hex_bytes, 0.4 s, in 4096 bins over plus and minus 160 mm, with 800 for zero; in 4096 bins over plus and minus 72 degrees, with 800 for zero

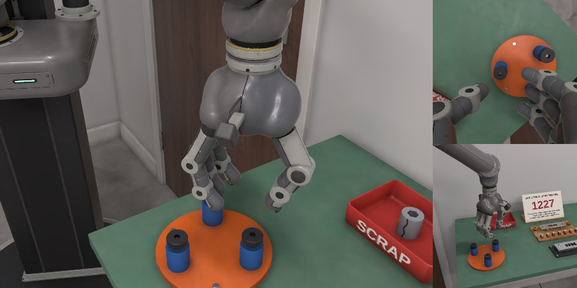R 43 372 449, 1 100 -1, -92 1 38, 55, tips 0 -36 175, 30 32 177, 0 42 179, -30 31 177. Base. Camera 1315, 0 56 83, 100 -1 0

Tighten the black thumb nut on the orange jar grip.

7A099C64680080080069480078C8008008868028008407FE8008B07FB800800800
